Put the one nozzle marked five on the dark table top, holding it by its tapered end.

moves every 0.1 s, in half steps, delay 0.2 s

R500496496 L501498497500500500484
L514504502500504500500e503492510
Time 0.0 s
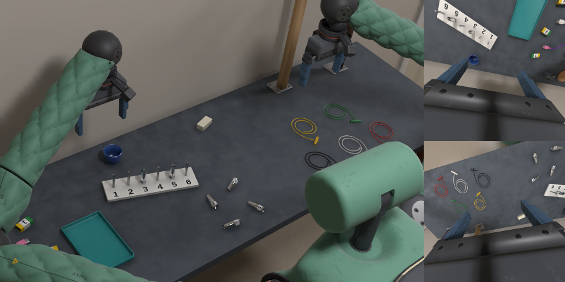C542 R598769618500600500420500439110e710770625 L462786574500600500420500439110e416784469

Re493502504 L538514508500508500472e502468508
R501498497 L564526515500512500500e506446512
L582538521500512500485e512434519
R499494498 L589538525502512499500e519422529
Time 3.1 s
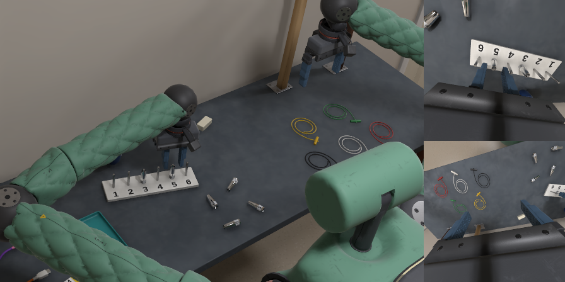C542 R598769618500600500420500439110e710770625 L509831588500600500405500468032e425781493

hold
hold
L499496498500500500468
hold
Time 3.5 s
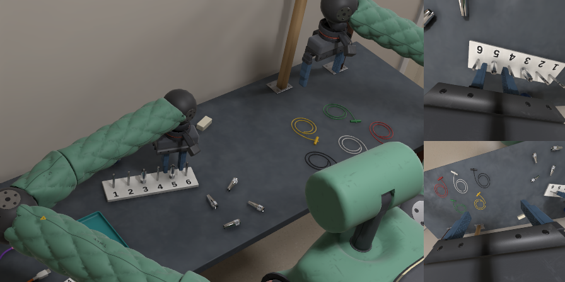C542 R598769618500600500420500439110e710770625 L509833588500600500405500468032e425782493

hold
hold
L501496497
L501484497
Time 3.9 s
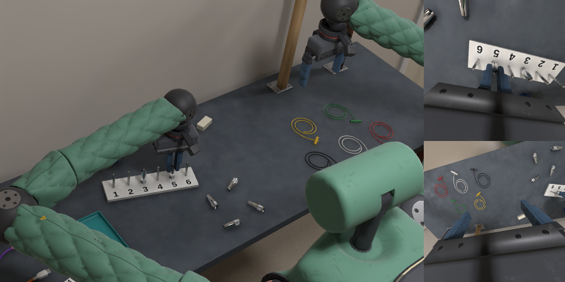C542 R598769618500600500420500439110e710770625 L509833588500600500405500468012e425782493

L501468497
L499450498
L498440496
L499438498
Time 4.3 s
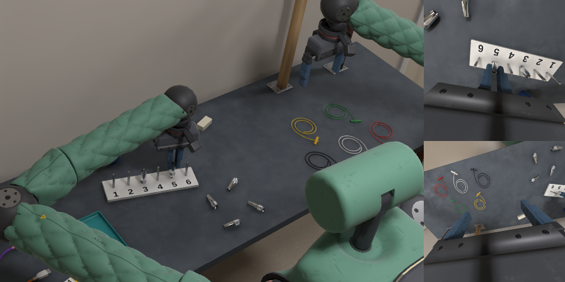C542 R598769618500600500420500439110e710770625 L509827588500600500405500468012e426780493

L501450497e505474506
L501468497e506482508
hold
hold
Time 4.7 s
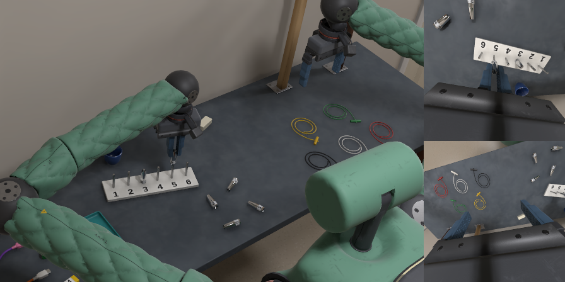C542 R598769618500600500420500439110e710769625 L509817588500600500405500468012e426774493

hold
L493494521
L488494547
L482502570
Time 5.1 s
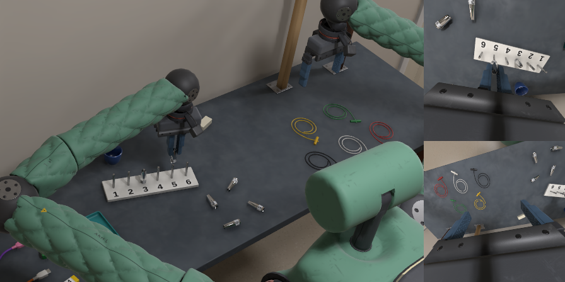C542 R598769618500600500420500439110e710770625 L508817590500600500405500468012e426774494

L478516581
L481540573
L485560555e522532538
L491562531
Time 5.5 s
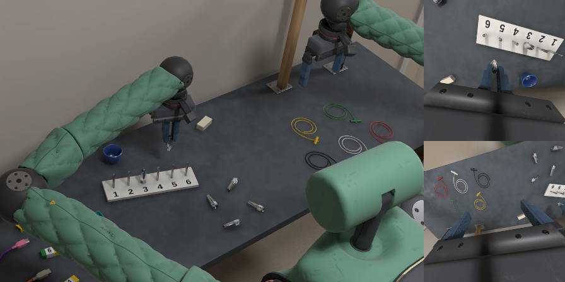C542 R598769618500600500420500439110e710770625 L504821605500600499405500468012e431777503

L496554513
L499538503
L499528498
L499516498
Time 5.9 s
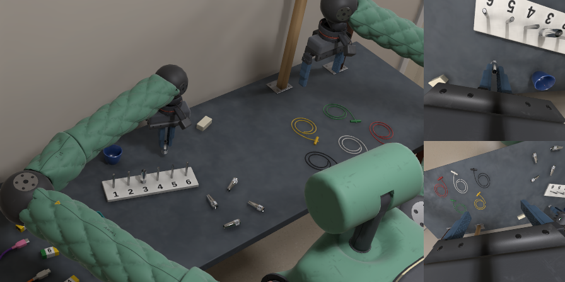C542 R598769618500600500420500439110e709770625 L503833610500600500405500468012e432782505

L501508497
L501502497
hold
hold
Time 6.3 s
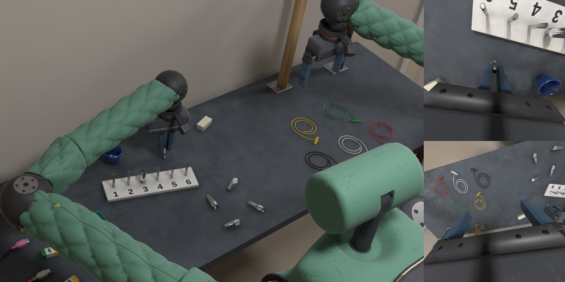C542 R598769618500600500420500439110e709770625 L503836610500600500405500468012e432784505

L501500497500500500537
hold
hold
hold
hold
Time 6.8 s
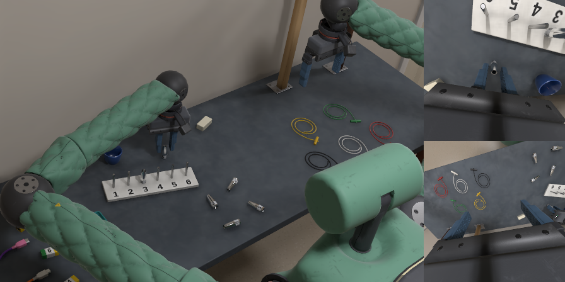C542 R598769618500600500420500439110e709770625 L503836610500600500405500468048e432784505

hold
L498484496
L498464496
L500440496
L504422494
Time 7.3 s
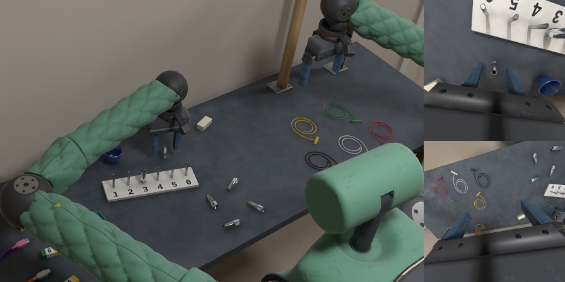C542 R598769618500600500420500439110e709770625 L503834610500600500405500468049e432783505

L506410490e507458505
L509406487
L512414483
L512430480
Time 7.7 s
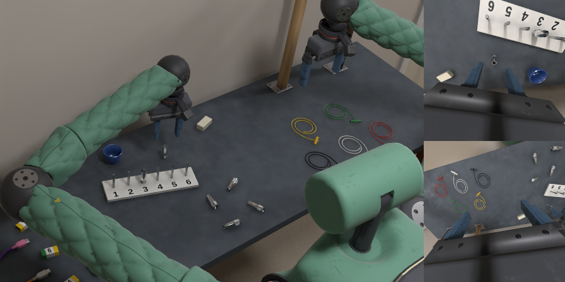C542 R598769618500600500420500439110e709770625 L504819609500600500405500468049e432774505

L508454485
L503478492
hold
hold
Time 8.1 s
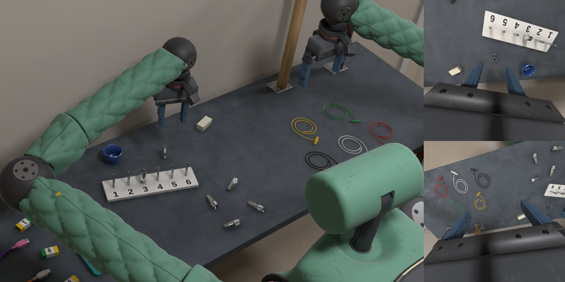C542 R598769618500600500420500439110e709770625 L506806606500600500405500468049e433769504

hold
hold
hold
hold
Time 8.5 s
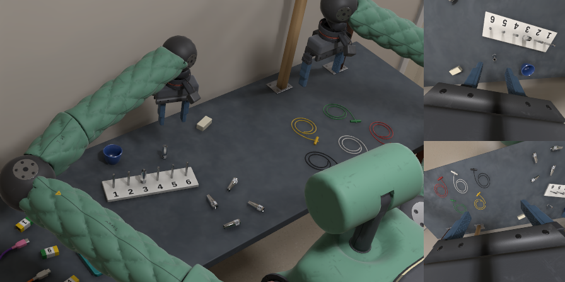C542 R598769618500600500420500439110e709770625 L506806606500600500405500468049e433769504

hold
hold
hold
hold
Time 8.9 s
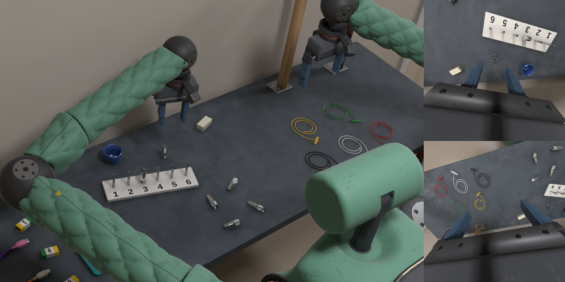C542 R598769618500600500420500439110e709770625 L506806606500600500405500468049e433769504

hold
hold
hold
hold
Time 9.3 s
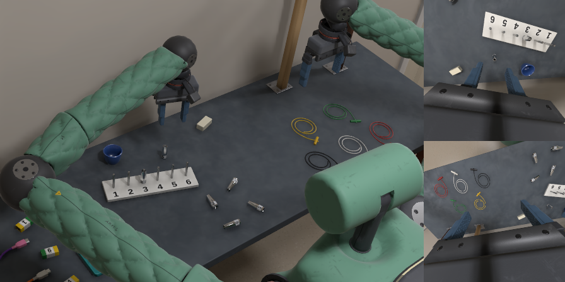C542 R598769618500600500420500439110e709770625 L506806606500600500405500468049e433769504

done
